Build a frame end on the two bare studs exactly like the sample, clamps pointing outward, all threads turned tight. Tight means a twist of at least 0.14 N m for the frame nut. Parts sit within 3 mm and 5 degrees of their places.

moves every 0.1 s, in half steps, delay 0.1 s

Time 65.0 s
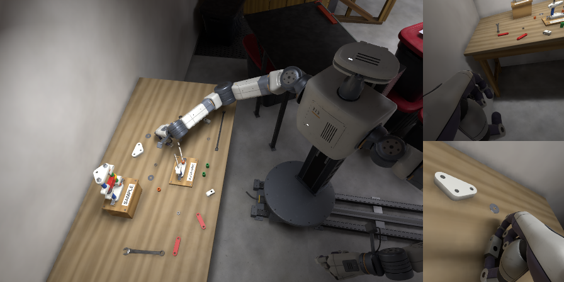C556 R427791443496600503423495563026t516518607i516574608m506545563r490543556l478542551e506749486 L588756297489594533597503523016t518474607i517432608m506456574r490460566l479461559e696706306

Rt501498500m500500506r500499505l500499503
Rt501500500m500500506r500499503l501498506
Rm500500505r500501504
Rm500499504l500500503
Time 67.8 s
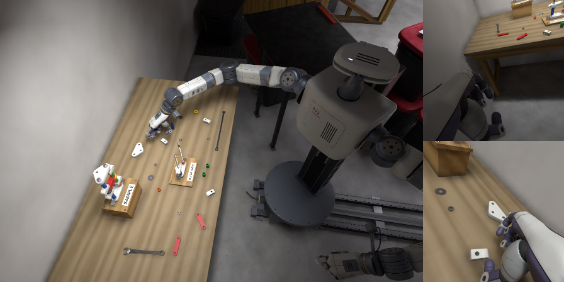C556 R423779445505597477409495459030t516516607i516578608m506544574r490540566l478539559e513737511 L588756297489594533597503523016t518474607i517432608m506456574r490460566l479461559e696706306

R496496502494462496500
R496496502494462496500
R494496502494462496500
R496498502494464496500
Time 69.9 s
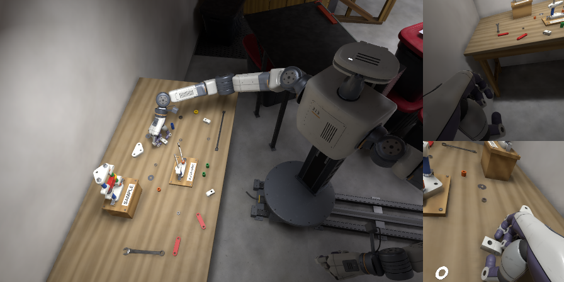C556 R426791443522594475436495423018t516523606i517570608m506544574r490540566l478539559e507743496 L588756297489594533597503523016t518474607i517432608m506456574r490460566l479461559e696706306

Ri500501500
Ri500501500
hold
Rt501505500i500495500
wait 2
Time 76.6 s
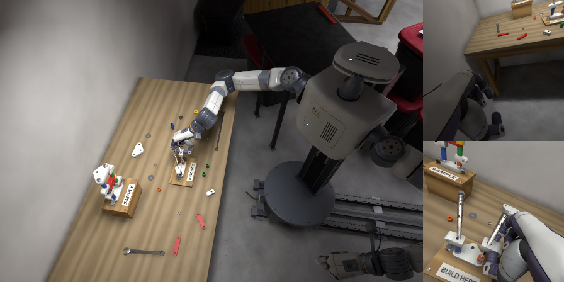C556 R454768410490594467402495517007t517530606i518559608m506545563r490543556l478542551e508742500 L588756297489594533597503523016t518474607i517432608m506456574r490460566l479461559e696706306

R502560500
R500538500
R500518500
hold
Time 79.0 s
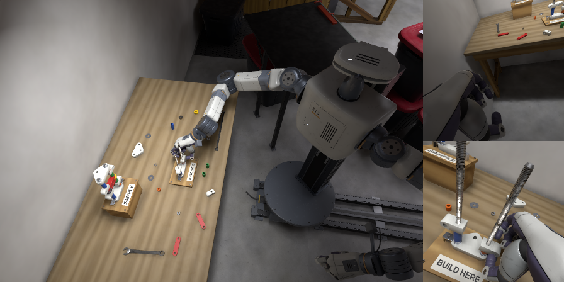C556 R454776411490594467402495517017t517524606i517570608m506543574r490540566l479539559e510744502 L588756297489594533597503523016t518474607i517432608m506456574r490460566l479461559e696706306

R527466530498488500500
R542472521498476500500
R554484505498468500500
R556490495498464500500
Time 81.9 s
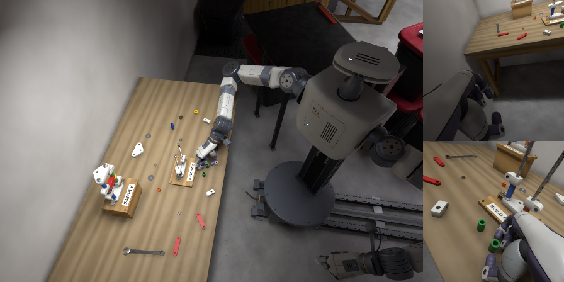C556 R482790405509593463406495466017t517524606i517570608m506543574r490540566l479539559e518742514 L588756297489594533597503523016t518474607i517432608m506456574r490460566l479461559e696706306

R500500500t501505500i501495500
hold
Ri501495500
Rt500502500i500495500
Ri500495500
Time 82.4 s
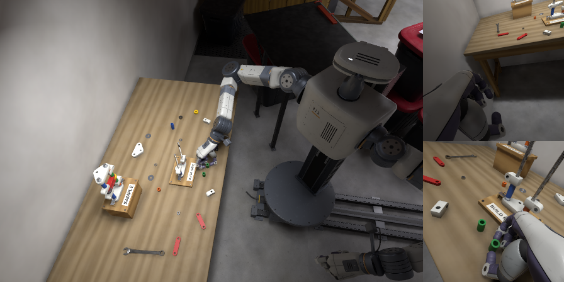C556 R482790405509593463406495466009t518529606i518564608m506543574r490540566l479539559e518742514 L588756297489594533597503523016t518474607i517432608m506456574r490460566l479461559e696706306

Rt499497500i500495500
Rt500496500i501494500
Ri501494500
Ri501494500
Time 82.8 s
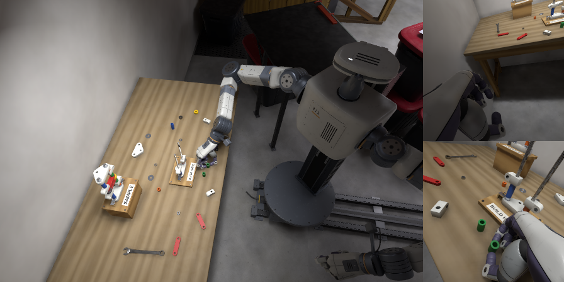C556 R482790405509593463406495466009t517526606i519557608m506543574r490540566l479539559e518742514 L588756297489594533597503523016t518474607i517432608m506456574r490460566l479461559e696706306

Ri501494499
Rt500503499i500498498
Rt500506498i500497497m500500498r500500498l500501499
Rt501509497i501495496m500500497r500500497l500500497
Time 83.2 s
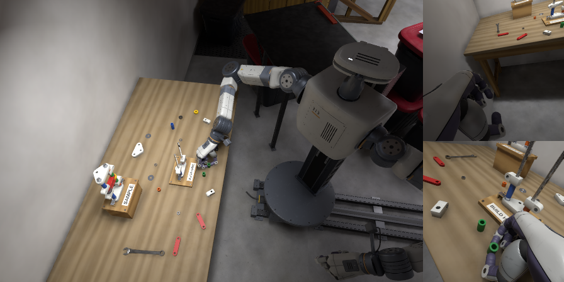C556 R482790405509593463406495466006t517527606i519555608m506543574r490540565l479539559e518742514 L588756297489594533597503523016t518474607i517432608m506456574r490460566l479461559e696706306

Ri501493496m500500497l501500497
R500494500t500505497i502491495m500500497r500500497l501500497
R500486500i502491495m500500497r500500497l501501498
R498468502m500500497l500500498
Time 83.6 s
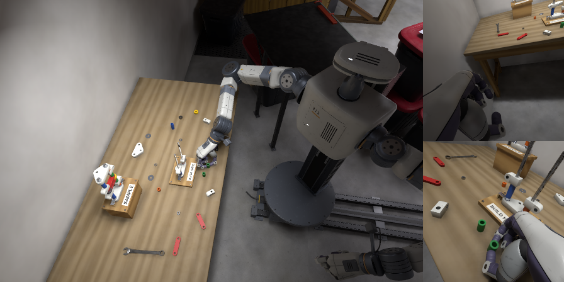C556 R482789405509593463406495466004t518530607i519557609m506543570r490540561l479539555e517742514 L588756297489594533597503523016t518474607i517432608m506456574r490460566l479461559e696706306

R494448502m500500497r500500497l500500498
R486424500500502500500
R480410498500504500500m500500497r500501497l500501498
R474396494500506500500
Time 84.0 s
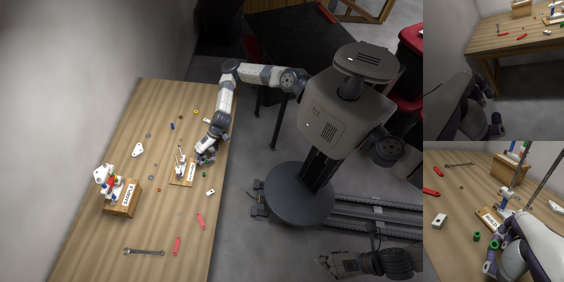C556 R481778406508593463406495467004t518530607i519557609m506543567r491540559l479539553e516739514 L588756297489594533597503523016t518474607i517432608m506456574r490460566l479461559e696706306

R474392494m500500497
R476390496m500501498r499501499l500501499
R480390504500498500500
R472396508500496500500
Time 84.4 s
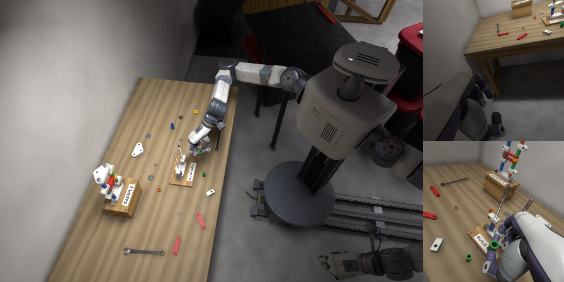C556 R475754405507593463405495468005t518530607i519557609m506544564r490542557l478541552e511733510 L588756297489594533597503523016t518474607i517432608m506456574r490460566l479461559e696706306

R454402509500496500500m500501499r500501499l500501499
R436418505500496500500
R424432503500496500500
R426456501
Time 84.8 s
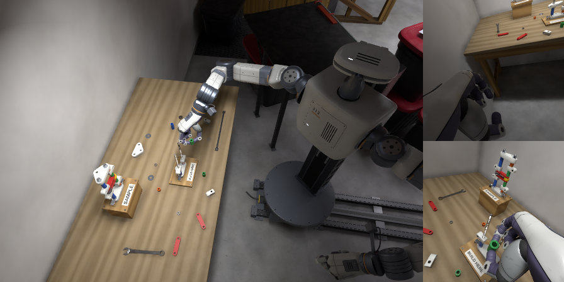C556 R466738406508593463406495466005t518530607i519557609m506545563r490542556l478542551e507730507 L588756297489594533597503523016t518474607i517432608m506456574r490460566l479461559e696706306

R436478501
R456500499e492496486
R476510500
R492512500
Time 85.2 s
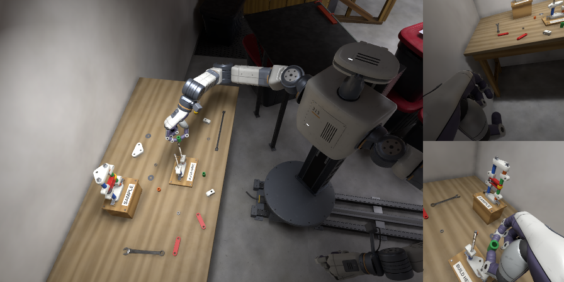C556 R454734406509593463406495465005t518530607i519557609m506545563r490542556l478542551e504728501 L588756297489594533597503523016t518474607i517432608m506456574r490460566l479461559e696706306

hold
hold
hold
R500502500
R498504502
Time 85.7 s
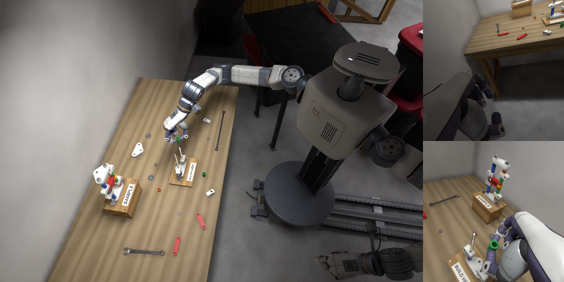C556 R454735406509593463406495465005t518530607i519557609m506545563r490542556l478542551e504729501 L588756297489594533597503523016t518474607i517432608m506456574r490460566l479461559e696706306

R496508504502500500500
R496510504
R498512502
R498510500
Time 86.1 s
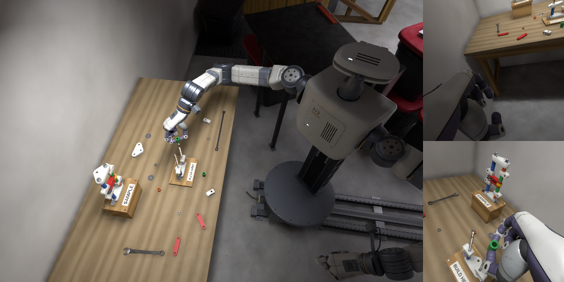C556 R453737407509593464406495465005t518530607i519557609m506545563r490542556l478542551e504729502 L588756297489594533597503523016t518474607i517432608m506456574r490460566l479461559e696706306

R500508500
R500508500
R500508500
R500508500
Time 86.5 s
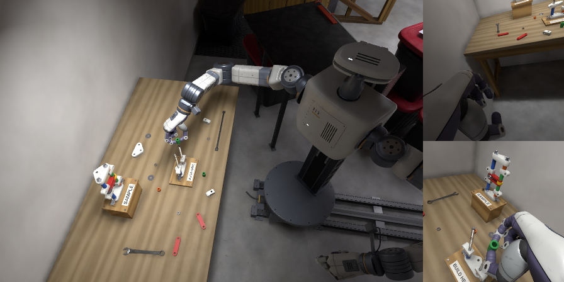C556 R453739407509593464406495465005t518530607i519557609m506545563r490542556l478542551e505729502 L588756297489594533597503523016t518474607i517432608m506456574r490460566l479461559e696706306

R500508500
Rt498504497
hold
hold
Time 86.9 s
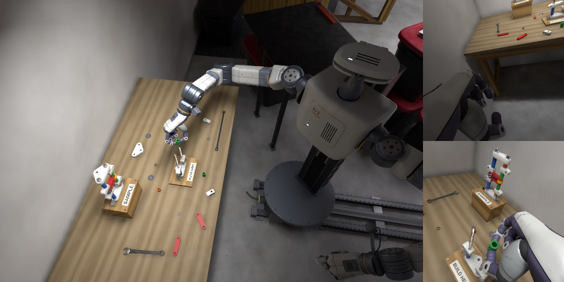C556 R453740407509593464406495465005t518531607i519557609m506545563r490542556l478542551e505730502 L588756297489594533597503523016t518474607i517432608m506456574r490460566l479461559e696706306

R500510500
R500524500
R500544500
R500560502
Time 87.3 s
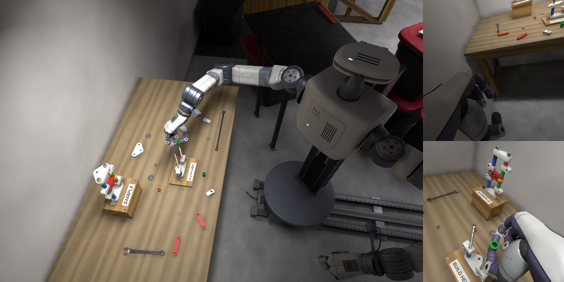C556 R453744407509593464406495465005t517531607i519557609m506545563r490542556l478542551e506731503 L588756297489594533597503523016t518474607i517432608m506456574r490460566l479461559e696706306

R500578502
R500586500
R500590500
R500584500
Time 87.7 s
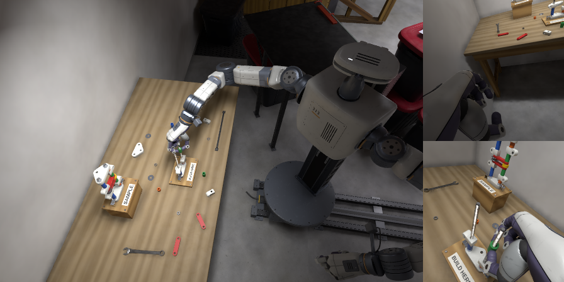C556 R453761407509593464406495465005t517531607i519557609m506545563r490542556l478542551e509736506 L588756297489594533597503523016t518474607i517432608m506456574r490460566l479461559e696706306

R500568500
R500552500
R500534502
R500518502
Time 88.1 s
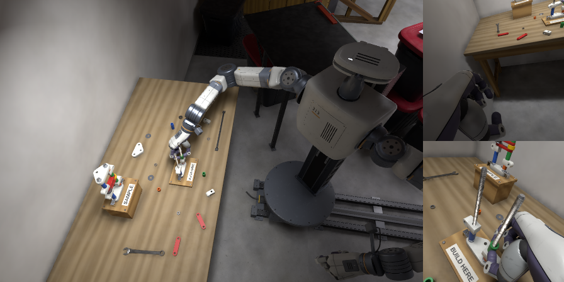C556 R453772407509593464406495465005t517531607i519557609m506545563r490542556l478542551e511739507 L588756297489594533597503523016t518474607i517432608m506456574r490460566l479461559e696706306

hold
hold
hold
Rt500502499i500495498
Rt500500499i500499500
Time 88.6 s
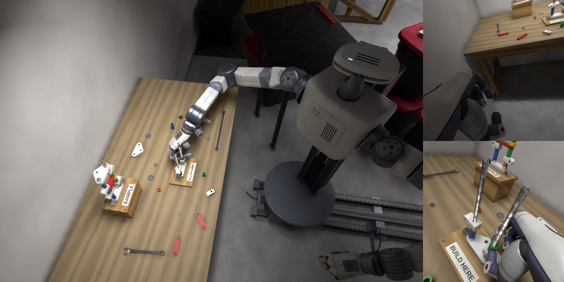C556 R453773407509593464406495465005t517531607i519557609m506545563r490542556l478542551e511739507 L588756297489594533597503523016t518474607i517432608m506456574r490460566l479461559e696706306

Rt500498500i500502500
Rt499495501i500504500
Rt499489499i499514498m500499503r500499502l500499501
Rt499491499m500499506r500497503l501497503
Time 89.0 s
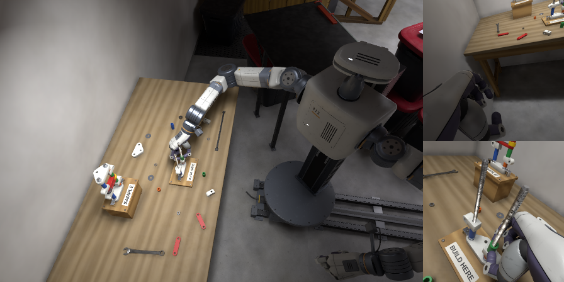C556 R453773407509593464406495465008t517529607i519559609m506545563r490542556l478542551e511739507 L588756297489594533597503523016t518474607i517432608m506456574r490460566l479461559e696706306

Rt501498499i499508499r500498506l500499504
Rm500500506r500499504l500499503
Rt501503500i499499500m500500506r500500503l500501504
Rr500500502l501499504
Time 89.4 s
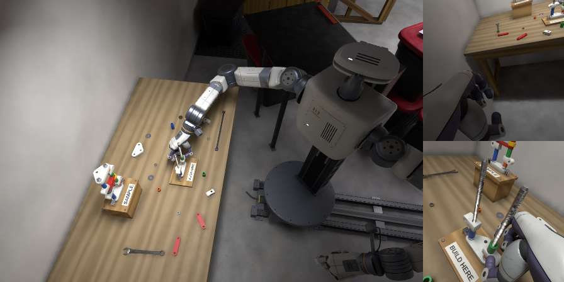C556 R453773407509593464406495465019t517523607i517571608m506544570r490540561l478540555e511739507 L588756297489594533597503523016t518474607i517432608m506456574r490460566l479461559e696706306

Rr500500502l501499504
Rr500500502
R498496502r500500502
R498488506r500500502
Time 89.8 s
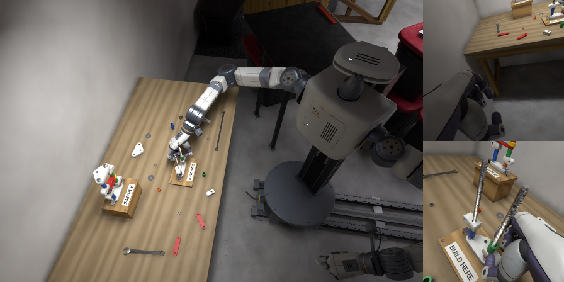C556 R453773407509593464406495465018t517524606i517570608m506544574r490540564l479539559e511739507 L588756297489594533597503523016t518474607i517432608m506456574r490460566l479461559e696706306

R504478520500502500500
R519470536500508500500
R547476541500514498500
R581492537500522498500
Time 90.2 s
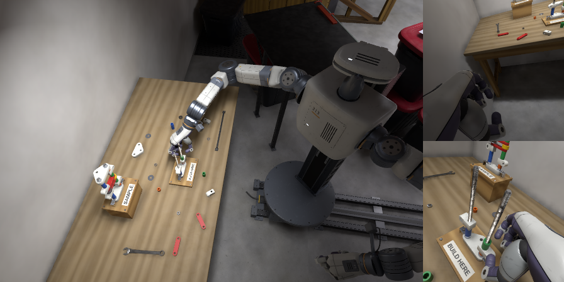C556 R457768413507593464405495470018t517524606i517570608m506544574r490540566l479539559e513734513 L588756297489594533597503523016t518474607i517432608m506456574r490460566l479461559e696706306

R598514510500524498500
R596530474500522498500e504520496
R573540437500514496500
R544544409
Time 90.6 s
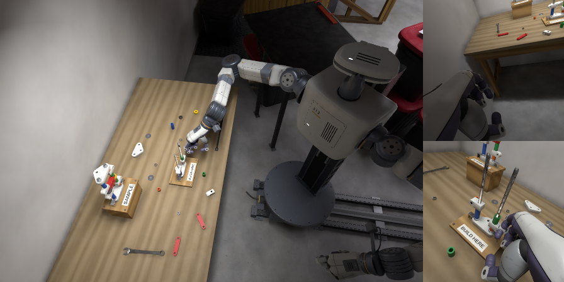C556 R473771412503593463401496483018t517524606i517570608m506544574r490540566l479539559e516734517 L588756298489594533597503523016t518474607i517432608m506456574r490460566l479461559e696706306

R520542394500498498500
R506536390500494498500
R498528388500492498500
R490522386498488500500
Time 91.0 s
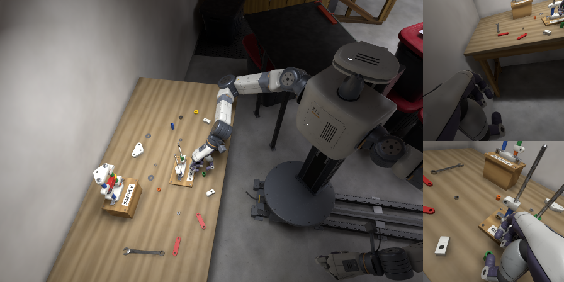C556 R477780388505593463402498482018t517524606i517570608m506544574r490540566l479539559e511753492 L588756297489594533597503523016t518474607i517432608m506456574r490460566l479461559e696706306

R484510384498484500500e480520396
R480498386500482498500e478504396
R476482392500480498500e478490400
R474472400498478498500e480482408
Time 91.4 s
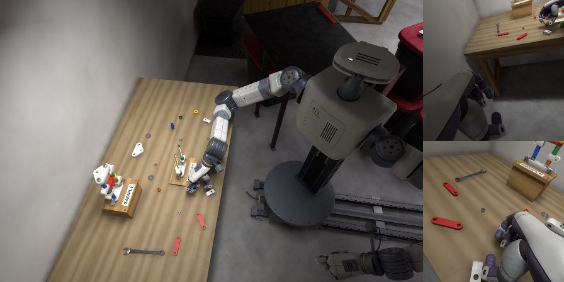C556 R475781368510592463404499472018t517524606i517570608m506544574r490540566l479539559e508755476 L588756297489594533597503523016t518474607i517432608m506456574r490460566l479461559e696706306

R477476414498480500500
R483490432500484500500
R491506454500488500500
R498514476
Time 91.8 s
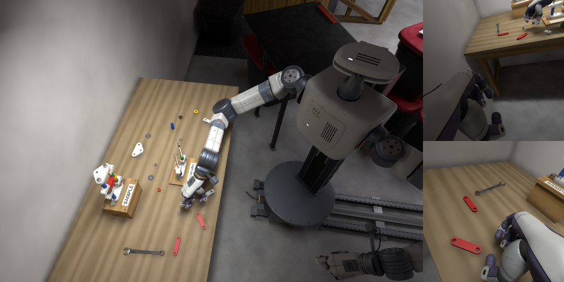C556 R471778351516592465409500458018t517524606i517570608m506544574r490540566l479539559e505752458 L588756297489594533597503523016t518474607i517432608m506456574r490460566l479461559e696706306

R500514492
hold
hold
hold
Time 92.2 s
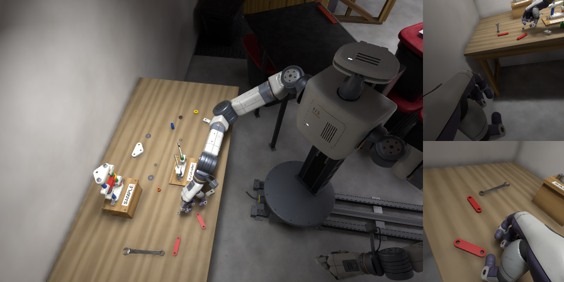C556 R471779350516592465409500458018t517524606i517570608m506544574r490540566l479539559e505752457 L588756297489594533597503523016t518474607i517432608m506456574r490460566l479461559e696706306

R502508496
R504518490
R508534482
R510544480
R510548484
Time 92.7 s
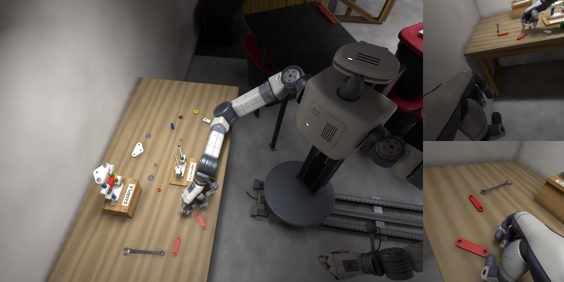C556 R472784347516592465409500458018t517524606i517570608m506544574r490540566l479539559e507755454 L588756297489594533597503523016t518474607i517432608m506456574r490460566l479461559e696706306

R506540490
R502528496
R502514498
R500506500
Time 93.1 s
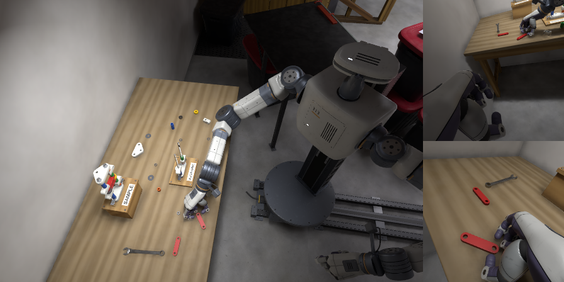C556 R473791345516592465409500458018t517524606i517570608m506544574r490540566l479539559e509757453 L588756297489594533597503523016t518474607i517432608m506456574r490460566l479461559e696706306

hold
hold
hold
R500498498500498500500
hold
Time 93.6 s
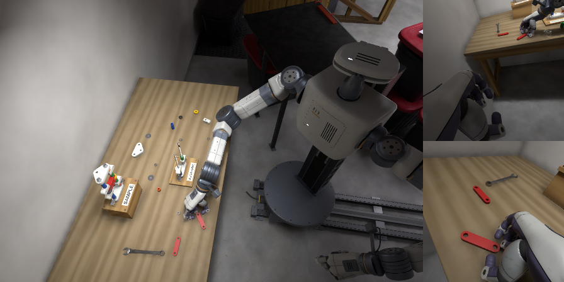C556 R473791345516592465410500457018t517524606i517570608m506544574r490540566l479539559e509757453 L588756297489594533597503523016t518474607i517432608m506456574r490460566l479461559e696706306

hold
R500500498498500498500
hold
R500500500500500500500
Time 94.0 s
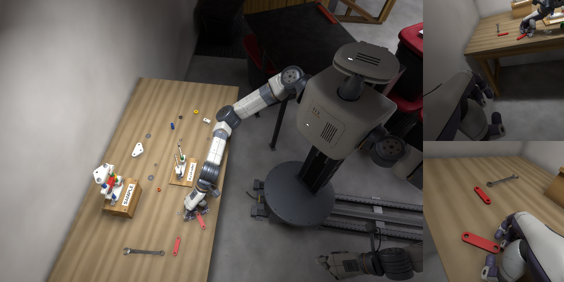C556 R473791345517592464410500457018t517524606i517570608m506544574r490540566l479539559e509757453 L588756297489594533597503523016t518474607i517432608m506456574r490460566l479461559e696706306

hold
hold
Rt501505500i501495500
hold
Rt500504500i500495500
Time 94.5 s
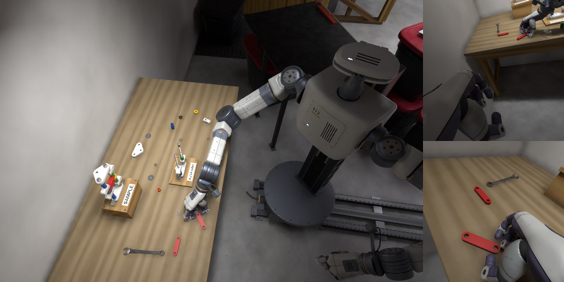C556 R473791345517592465410500457015t517526606i517568608m506544574r490540566l479539559e509757453 L588756297489594533597503523016t518474607i517432608m506456574r490460566l479461559e696706306

Rt500502500i501495500
Ri501495500
Rt500502500i501495500m500500501
Rt500503500i500495500
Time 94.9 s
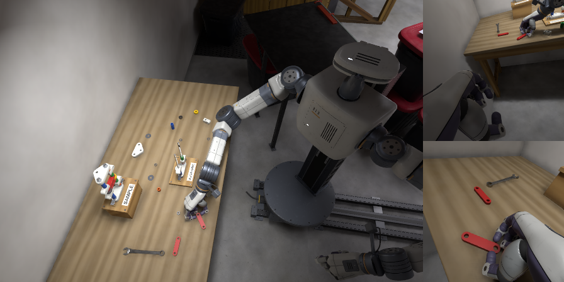C556 R473791345517592465410500457009t518529607i518562608m506544574r490540566l479539559e509757453 L588756297489594533597503523016t518474607i517432608m506456574r490460566l479461559e696706306

Rt500504500i500495500
Rt500501499i500498499
Rt500503498i501496497m500500497r500501498l500501498
R500496500r500500497l501500497
R500486500t500505498i501494497m500500497l501500497
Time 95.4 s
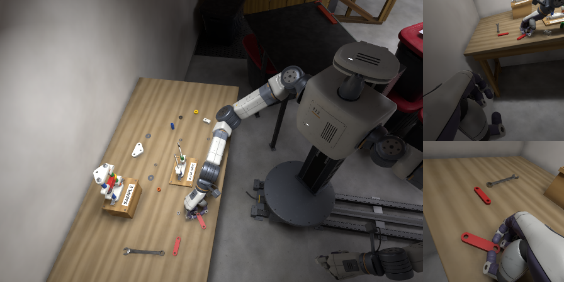C556 R473791345517592465410500457006t518531607i518560608m507544573r490540565l479539558e509757453 L588756297489594533597503523016t518474607i517432608m506456574r490460566l479461559e696706306

R498468506m500500497r500500497l501500498
R494450518m500500497r500500497l500500498e482478516
R491432534500502500500m500500497l500500498e479472530
R489416550500506500500m500500497r500500497l500500498e477468540
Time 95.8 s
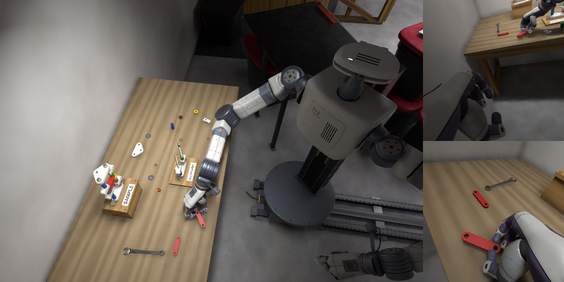C556 R473786346517592465410500457006t518531607i518560608m507544570r490540561l479539556e507755455 L588756297489594533597503523016t518474607i517432608m506456574r490460566l479461559e696706306

R489406560500508500500
R489404564500510500500m500500497r500501497l500501498
R493408566500512498500
R499410570500514498500m500500497l500501498
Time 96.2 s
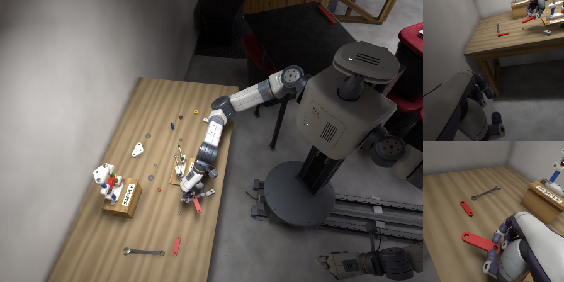C556 R470766359514592463407499463006t518531607i518560608m507544566r490540558l479540553e502747465 L588756297489594533597503523016t518474607i517432608m506456574r490460566l479461559e696706306

R503412574500518500500
R503414578500524500500m500501498r499501499l500501499e487462544
R495420580500528498500
R483426584502532498500
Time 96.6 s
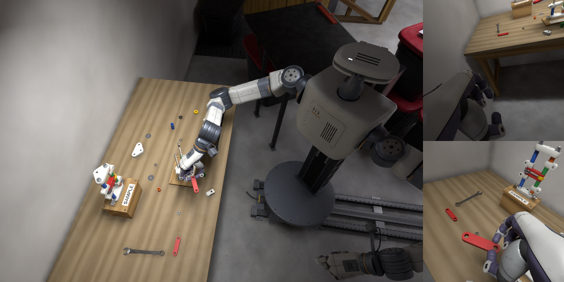C556 R470750372510592462403499474006t518531607i518560608m507544563r490541557l478541552e500742472 L588756297489594533597503523016t518474607i517432608m506456574r490460566l479461559e696706306

R469436587502532498500r500502499
R458444589500532500500
R445456587500532500500
R441468581500530500500
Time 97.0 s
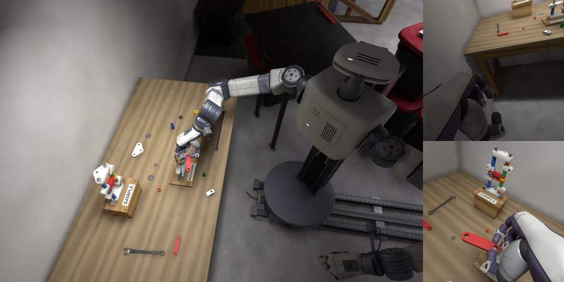C556 R463735392500592460400500499006t518531607i518560608m507545563r490543556l478541551e499734483 L588756297489594533597503523016t518474607i517432608m506456574r490460566l479461559e696706306

R445484569502526500500
R453500555502520500500e505486532
R469510537500514500500
R482514518
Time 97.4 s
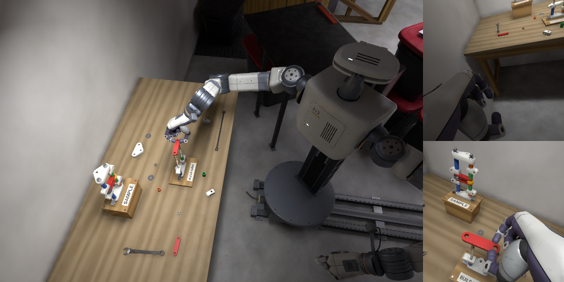C556 R452733405494592461401500515006t518531607i518560608m507545563r490543556l478541551e500732489 L588756297489594533597503523016t518474607i517432608m506456574r490460566l479461559e696706306

R494514506
hold
hold
hold
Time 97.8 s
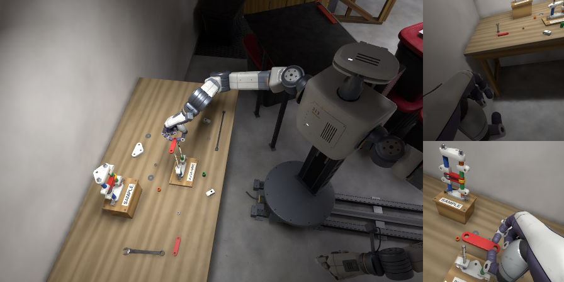C556 R451735406493592461401500517006t518531607i518560608m507545563r490543556l478541551e501732491 L588756297489594533597503523016t518474607i517432608m506456574r490460566l479461559e696706306

hold
R504504498
R508506498500500498500
R510508498498500498500
R508506498498500498500
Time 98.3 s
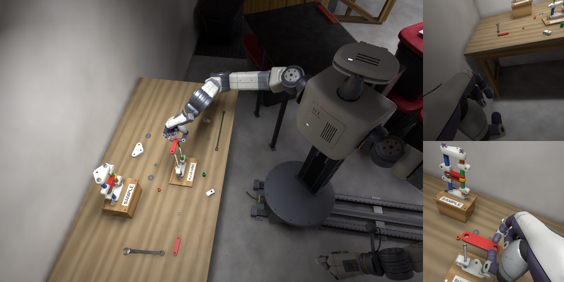C556 R452736406494592461401501517006t518531607i518560608m507545563r490543556l478541551e501733491 L588756297489594533597503523016t518474607i517432608m506456574r490460566l479461559e696706306

R506508500498498498500
R506508500
R504508500
R502508498
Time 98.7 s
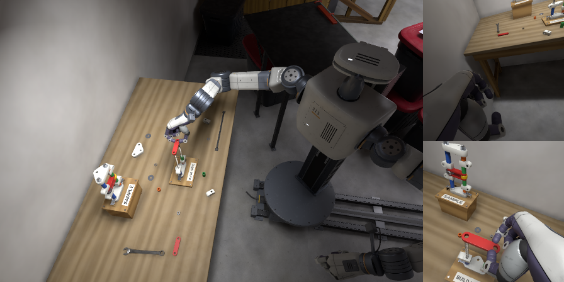C556 R454738406495591460401502516006t518531607i518560608m507545563r490543556l478541551e501734492 L588756297489594533597503523016t518474607i517432608m506456574r490460566l479461559e696706306

R502508500500500498500
R500510500
R500508500
R500510500
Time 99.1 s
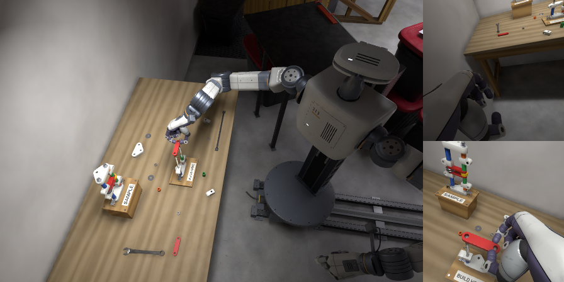C556 R454739406496591460401503516006t518531607i518560608m507545563r490543556l478541551e502734492 L588756297489594533597503523016t518474607i517432608m506456574r490460566l479461559e696706306

R500510500
R500510500
R500506500
hold
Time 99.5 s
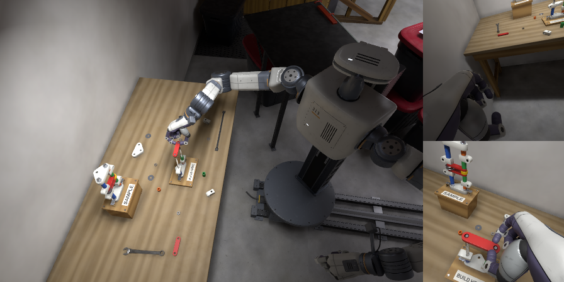C556 R454741406496591460401503516006t518531607i518560609m507545563r490543556l478541551e502735492 L588756297489594533597503523016t518474607i517432608m506456574r490460566l479461559e696706306

hold
R500512500
R500528500
R500550500
R500566500
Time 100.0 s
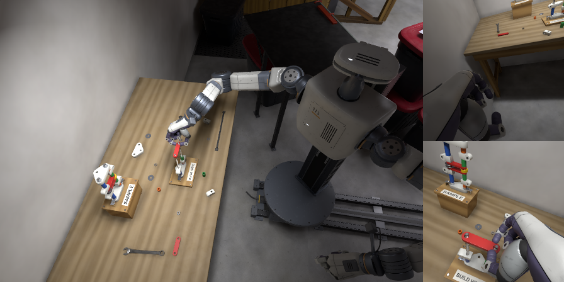C556 R454745406496591460401503516006t518531607i518560609m507545563r490543556l478541551e503737494 L588756297489594533597503523016t518474607i517432608m506456574r490460566l479461559e696706306

R500580502
R500586502
R500578500
R500560500498500502500
